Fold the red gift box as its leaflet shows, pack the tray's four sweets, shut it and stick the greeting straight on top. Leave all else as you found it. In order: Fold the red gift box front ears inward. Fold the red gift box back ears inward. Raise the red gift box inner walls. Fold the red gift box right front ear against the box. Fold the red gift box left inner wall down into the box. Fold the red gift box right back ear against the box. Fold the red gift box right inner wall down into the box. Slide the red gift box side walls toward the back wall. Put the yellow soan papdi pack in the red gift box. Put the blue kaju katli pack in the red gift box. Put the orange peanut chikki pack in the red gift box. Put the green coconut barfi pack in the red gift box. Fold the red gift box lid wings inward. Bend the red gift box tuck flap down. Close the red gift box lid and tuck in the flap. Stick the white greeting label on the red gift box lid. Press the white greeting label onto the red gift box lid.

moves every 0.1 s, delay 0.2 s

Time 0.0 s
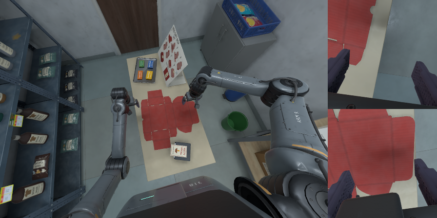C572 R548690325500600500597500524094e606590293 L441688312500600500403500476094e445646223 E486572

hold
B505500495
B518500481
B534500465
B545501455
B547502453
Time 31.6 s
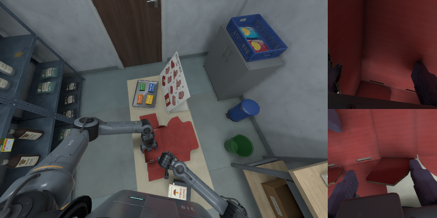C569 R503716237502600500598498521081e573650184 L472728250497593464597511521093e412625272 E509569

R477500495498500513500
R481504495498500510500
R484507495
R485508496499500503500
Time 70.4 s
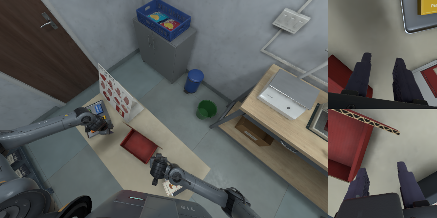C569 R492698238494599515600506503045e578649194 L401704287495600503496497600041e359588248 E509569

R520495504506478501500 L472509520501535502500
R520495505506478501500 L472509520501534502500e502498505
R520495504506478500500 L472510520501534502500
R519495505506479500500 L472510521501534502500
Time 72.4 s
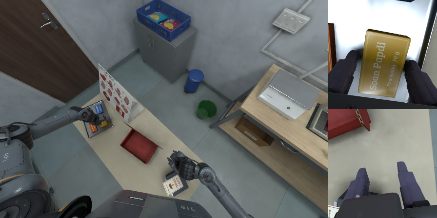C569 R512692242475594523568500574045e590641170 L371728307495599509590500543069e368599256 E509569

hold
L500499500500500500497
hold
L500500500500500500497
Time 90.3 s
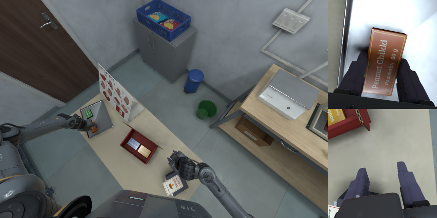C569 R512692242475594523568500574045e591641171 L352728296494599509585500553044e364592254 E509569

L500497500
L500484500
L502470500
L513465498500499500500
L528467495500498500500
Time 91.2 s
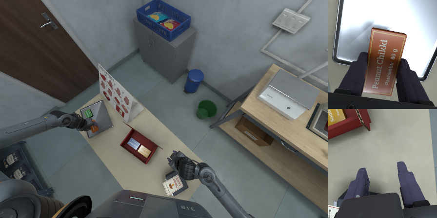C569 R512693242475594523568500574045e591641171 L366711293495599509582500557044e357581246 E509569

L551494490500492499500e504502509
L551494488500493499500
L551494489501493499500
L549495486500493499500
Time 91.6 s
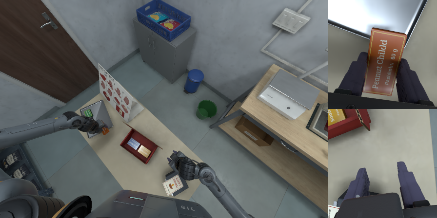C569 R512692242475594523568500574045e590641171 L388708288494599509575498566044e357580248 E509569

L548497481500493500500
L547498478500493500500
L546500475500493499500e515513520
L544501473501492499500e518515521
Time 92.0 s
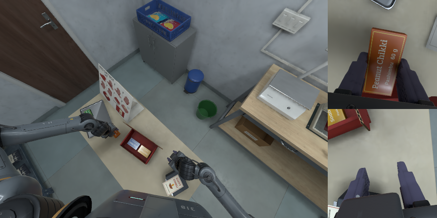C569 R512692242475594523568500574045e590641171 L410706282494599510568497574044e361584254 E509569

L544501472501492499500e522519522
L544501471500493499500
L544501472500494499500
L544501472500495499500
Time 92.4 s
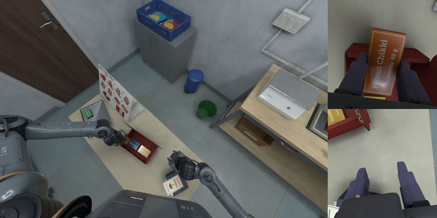C569 R512692242475594523568500574045e590641171 L429706270494599510559495581044e369591263 E509569

L544501472500497500500
L544500472e550531522
L544501472e555531518
L541501474e554529512
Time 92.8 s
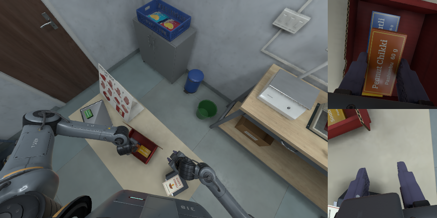C569 R512692242475594523568500574045e590641171 L449707257494599510554495584044e384604272 E509569

L525500484
L508500495
hold
hold
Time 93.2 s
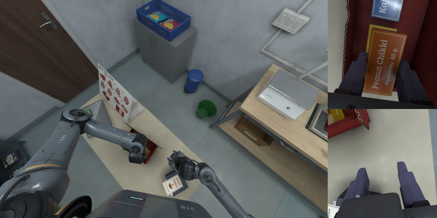C569 R513692242475594523568500574045e590641171 L463707248494599510554495584044e405615278 E509569

L500512499
L500524499
L499528499
L500526500
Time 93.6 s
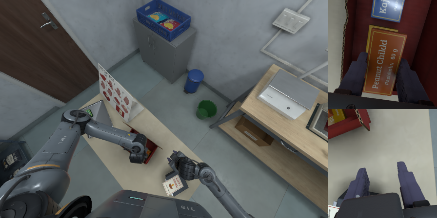C569 R512692242475594523568500574045e590641171 L462711248494599510554495584044e405616277 E509569

L499521500
L500515500500500500512
L500507501
hold
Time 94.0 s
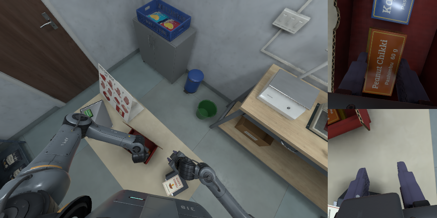C569 R512692242475594523568500574045e590641171 L462721248494599510554495584044e404619274 E509569

hold
L500497499
L500481498
L497464500e495489507
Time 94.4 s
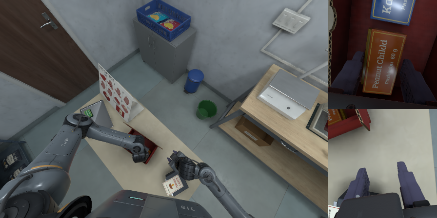C569 R512692242475594523568500574045e590641171 L462722248494599510554495584056e405620274 E509569

L487459507e487481509
L476464514e474474506
L465479521
L458493527
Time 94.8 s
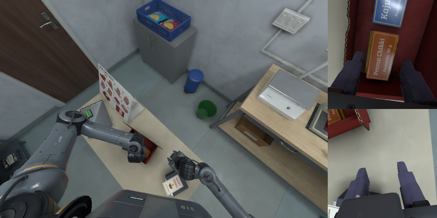C569 R513692242475594523568500574045e590641171 L459708250494599510554495584056e401615276 E509569

L455499529500501500500
L455500529501502501500
L456501530501503502500
L456501530501504502507
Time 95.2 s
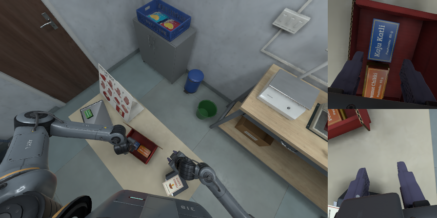C569 R512692242475594523568500574045e590641171 L440704261494599510555495584056e381602271 E509569

L456501530502505502500e474476479
L455501529502506502500e479479480
L456501530502505502500e483482482
L455502529502505503500
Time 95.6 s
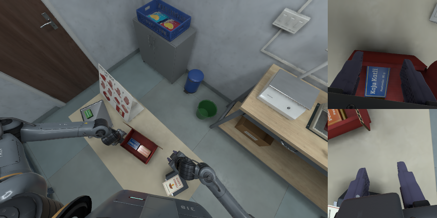C569 R512692242475594523568500574045e591641171 L421705274491599513560495580063e367591261 E509569

L455503529501505503500
L455504527501505502500
L454504527502505502500
L454505526502505503500
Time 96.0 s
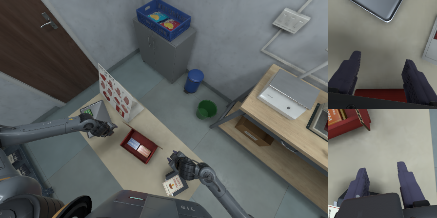C569 R512692242475594523568500574045e590641170 L401706287488598515566496575063e361584254 E509569

L455505526502505503500
L454505527502505503500
L453505527502505503500
L454506526501505502500e503500506
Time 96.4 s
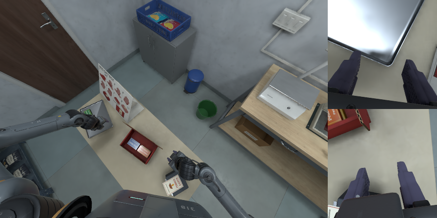C569 R512692242475594523568500574045e590641170 L381708299486597519572497569063e358582249 E509569

L455506526501505502500
L455504527502505503500
L454505526502505503500
L454505526502505503500
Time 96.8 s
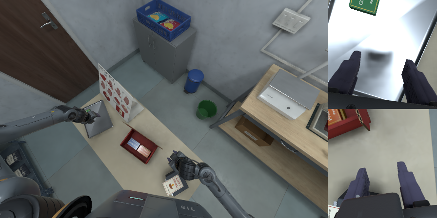C569 R512692242475594523568500574045e590641171 L360711311484596522577498564063e360583251 E509569

L455505526
L458505524501502501500
L474503515
L491501505
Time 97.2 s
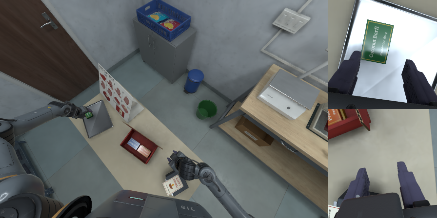C569 R512692242475594523568500574045e590641171 L340713322483595524581500559063e364588257 E509569

hold
hold
hold
hold
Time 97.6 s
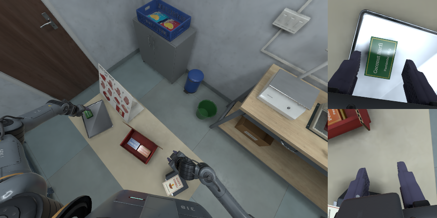C569 R512692242475594523568500574045e590641171 L335714325482595525581500558063e367591260 E509569

hold
L500499500
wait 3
L500521500500501500497
L500540500500502500496
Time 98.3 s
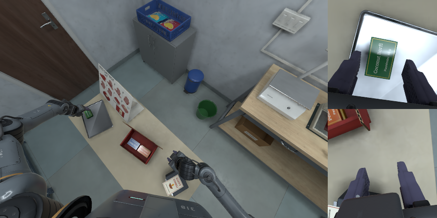C569 R512692242475594523568500574045e590641171 L335713325482595525581500558063e367591260 E509569

L503537499
L501520499
L498507500
L499502500
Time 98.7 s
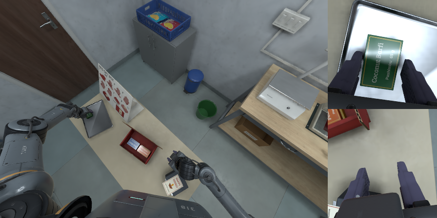C569 R513692242475594523568500574045e590641171 L336726324483595525582500557059e374603263 E509569

hold
L500500500500500500497
L500500500500500500496
L500500500500500500497
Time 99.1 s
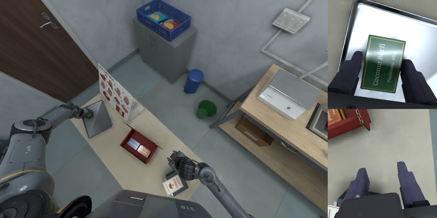C569 R512692242475594523568500574045e590641171 L336727324483595525582500557056e376605263 E509569

hold
L500500500500500500497
hold
L500500500500500500497
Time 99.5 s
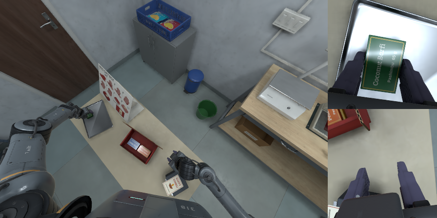C569 R512692242475594523568500574045e590641171 L336727324483595525582500557050e376605263 E509569

hold
L500497500
L500485500
L501471499
L511464493e471457488
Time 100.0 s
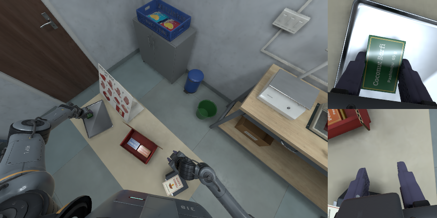C569 R512692242475594523568500574045e590641171 L336726324483595525582500557049e376604263 E509569

L526467485500498500500
L538479479500496500500
L543489476500494499500
L545494475501494499500
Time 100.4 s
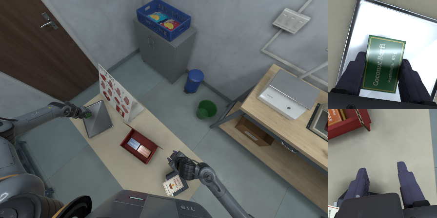C569 R512692242475594523568500574045e590641171 L343712320482595525581500559049e364588257 E509569

L545496475501494499500
L545496475500493499500
L545496475500493499500
L545496474500494499500e500498501
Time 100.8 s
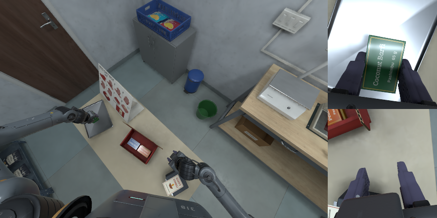C569 R512692242475594523568500574045e590641171 L363709309480595525575498566049e359583250 E509569

L545496474500494499500
L545495476501493499500
L545496474500493499500
L545496474500494499500
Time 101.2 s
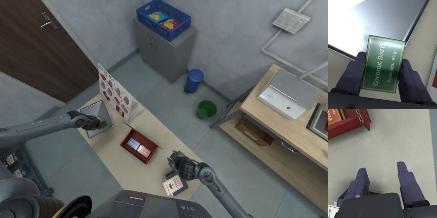C569 R512692242475594523568500574045e590641170 L383707298479595523568497573049e359582250 E509569

L545497474500494500500
L545498474501493500500
L545500473501494499500e521517524
L544501472500494499500
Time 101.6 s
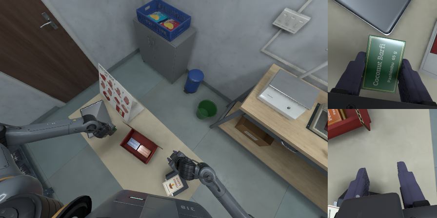C569 R512692242475594523568500574045e590641171 L403705286477595522560496580049e362586255 E509569

L543501473500495500500
L544501472
L544502472
L544502471e550530528
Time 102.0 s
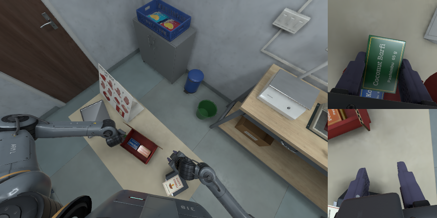C569 R512692242475594523568500574045e590641171 L422706274476595521554495584049e373596265 E509569

L541501474e558522531
L525500485500499500500e540510521
hold
hold
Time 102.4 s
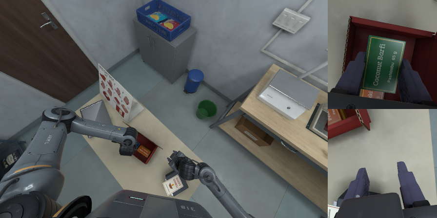C569 R512692242475594523568500574045e590641171 L441706263477595521554494584049e394608277 E509569

hold
L500523500
L500543500
L499537499e502510495
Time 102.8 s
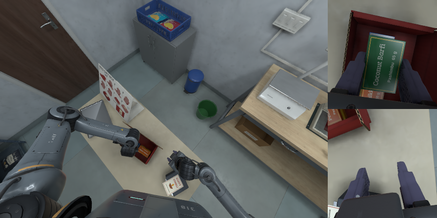C569 R512692242475594523568500574045e590641171 L441707262477595521554494584049e398609279 E509569

L500520501500500500512
L500508502
hold
hold
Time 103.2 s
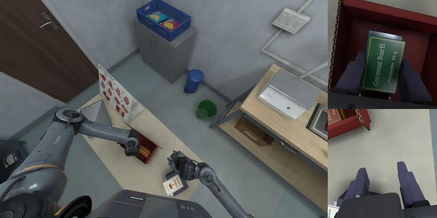C569 R512692242475594523568500574045e590641171 L441721263476595521554495584049e399613276 E509569

L500497499
L500482499
L497466500
L488460506
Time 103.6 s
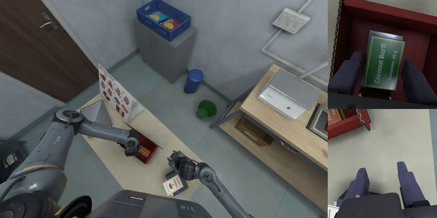C569 R512692242475594523568500574045e590641171 L441720262476595521553495584061e399613276 E509569

L477464513499500499497e471467501
R496500502 L469475519496499495496e448453488
R493500504 L466486523493497490500
R491500504 L465491525492496487500
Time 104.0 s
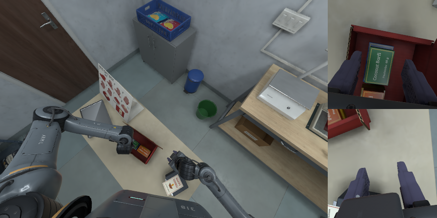C569 R512692242475594523568500574045e590641171 L434704266478596519553495584061e390604277 E509569

R492500504 L465493527492496485497
R494500505 L466493530492497484500
R494500504 L466492532491497484497
R493500503 L475491536491496484500
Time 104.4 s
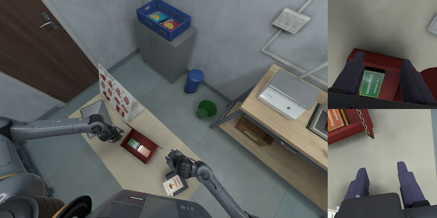C569 R509692244475594523568500574045e587643173 L419700277496600506547496588054e365586260 E509569

R494500504 L486489540491496485497
R495500504 L502488543490496485500
R495500503 L517487541491496485497e516501527
R495500503 L528491521494497490500
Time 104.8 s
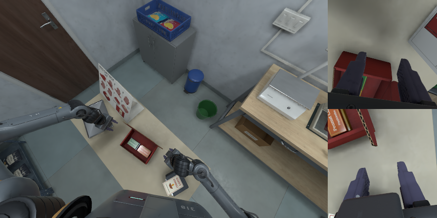C569 R506692246475594523568500574045e585645175 L409696293519598493542498591048e360580253 E509569

R495500503 L532496498497499496500
R497500501 L523500489
L510500495
hold
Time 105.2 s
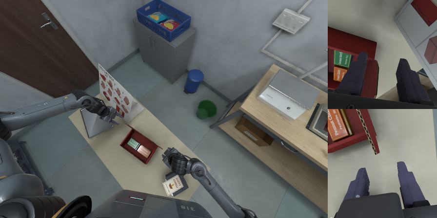C569 R504693247475594523568500574045e583646177 L421693300532594486539500592045e365581261 E509569

hold
hold
hold
R483500511500500500479 L515500490500500500479
R469500520500501500462 L528500481500499500462
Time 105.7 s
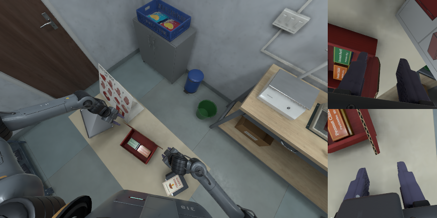C569 R504693247475594523568500574045e583646177 L422693299532594487539500592045e365581261 E509569

R473498513500504500500 L519499483500496500500
R487499499500507500500 L504499488500492500500
R494501492500512500500 L498500490500487500500
R494500493500516500500 L498500491500484500500
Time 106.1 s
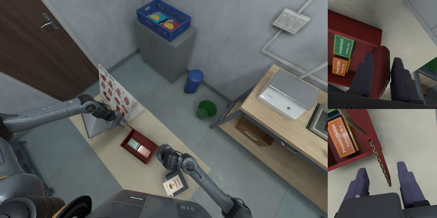C569 R494692252476594524571500571045e577649185 L430693293532594488535500594021e365582261 E509569

R494500495500518500500 L498500492500482500500
R494501495499518500500 L499500492500482500500
R494501495499517500500 L500500492500482500500
R492500495499517500500 L500500492499482501500
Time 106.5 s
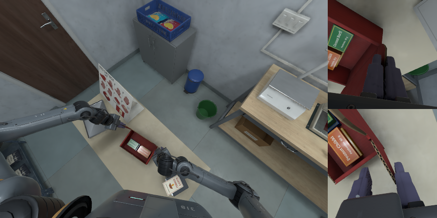C569 R492692249483594529586499551030e586647202 L429693289534594497510500599007e361581254 E509569

R491499497498518500500 L500500492499482502500
R492499498498518500500 L501500493500482502500
R491499498498517500500 L502500492500482502500
R491499499498517500500 L503500492499483502500
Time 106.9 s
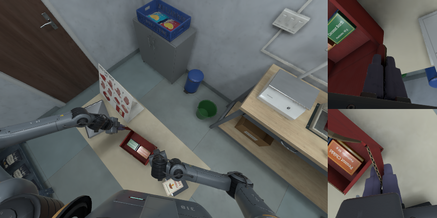C569 R489693248492595531596500526007e583646212 L428693286531595505483500599007e358581249 E509569

R491499500497518500500 L504500492499483502500
R491499501497518500500 L504500492499483502500
R491499500498517500500 L504500492499483501500e501500502
R491500501498517500500 L505500493499482501500
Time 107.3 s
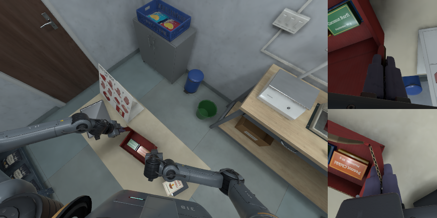C569 R486692247500596529600500499007e576648215 L429692283526596512457500590007e357581247 E509569

R491499502498518501500 L505500494499482502500
R491500502498518501500 L506500494498483502500
R492500503498517501500 L506500495498483502500
R492500503497517501500 L507500495498483501500
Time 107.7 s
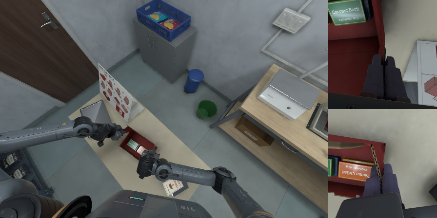C569 R483692247507597525596500472007e568649217 L431692280519597517434500575006e357581247 E509569

R492500503497517501500 L507500495498483501500
R492500504498518501500 L507500495499483502500
R493500504498518501500 L507500496499483501500
R494500504499516501500 L507500497498484501500
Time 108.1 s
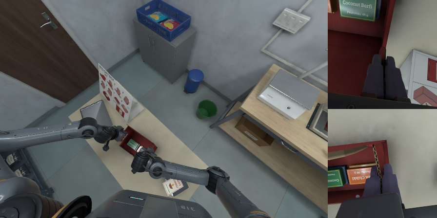C569 R479692249512597519585500448007e561650217 L433692278513597519416500555006e360584251 E509569

R496500502499510501500 L505500498499490501500
R498500502500503501521 L503500500500497500521
R499500500
hold
